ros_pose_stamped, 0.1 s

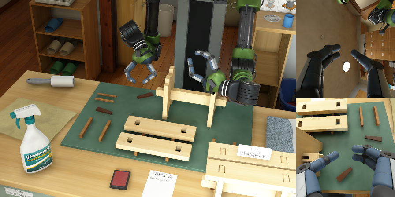R 503 -176 129, 65 3 -76, 5 -100 1, 28, tips 0 -24 129, 12 22 131, -12 22 131. L 564 58 324, -40 -74 55, 14 -64 -76, 26, tips 0 22 146, 12 -21 146, -12 -21 146. Base. Camera 1877 193 1058, -79 -19 -58, -24 97 2
right_pose: {position: {x: 0.5025, y: -0.1762, z: 0.1288}, orientation: {x: -0.937, y: -0.026, z: -0.348, w: 0.006}}
right_gripper: {position: 0.0284}
right_thumb: {thumb_x: 0.0000, thumb_y: -0.0238, thumb_z: 0.1293}
right_index: {index_x: 0.0115, index_y: 0.0217, index_z: 0.1308}
right_middle: {middle_x: -0.0115, middle_y: 0.0217, middle_z: 0.1311}
left_pose: {position: {x: 0.5641, y: 0.0579, z: 0.3236}, orientation: {x: -0.214, y: -0.424, z: 0.880, w: 0.025}}
left_gripper: {position: 0.0257}
left_thumb: {thumb_x: 0.0000, thumb_y: 0.0222, thumb_z: 0.1457}
left_index: {index_x: 0.0115, index_y: -0.0207, index_z: 0.1464}
left_middle: {middle_x: -0.0115, middle_y: -0.0206, middle_z: 0.1465}
base: {forward: 0.0000, left: 0.0000, turn_left: 0.000}

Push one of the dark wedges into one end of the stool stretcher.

right_pose: {position: {x: 0.4827, y: -0.1821, z: 0.1089}, orientation: {x: -0.962, y: 0.115, z: -0.246, w: 0.013}}
right_gripper: {position: 0.0303}
right_thumb: {thumb_x: 0.0000, thumb_y: -0.0247, thumb_z: 0.1294}
right_index: {index_x: 0.0115, index_y: 0.0235, index_z: 0.1309}
right_middle: {middle_x: -0.0115, middle_y: 0.0229, middle_z: 0.1312}
left_pose: {position: {x: 0.5640, y: 0.0565, z: 0.3238}, orientation: {x: -0.217, y: -0.425, z: 0.878, w: 0.028}}
left_gripper: {position: 0.0262}
left_thumb: {thumb_x: 0.0000, thumb_y: 0.0223, thumb_z: 0.1459}
left_index: {index_x: 0.0115, index_y: -0.0212, index_z: 0.1467}
left_middle: {middle_x: -0.0115, middle_y: -0.0212, middle_z: 0.1468}
base: {forward: 0.0000, left: 0.0001, turn_left: 0.000}
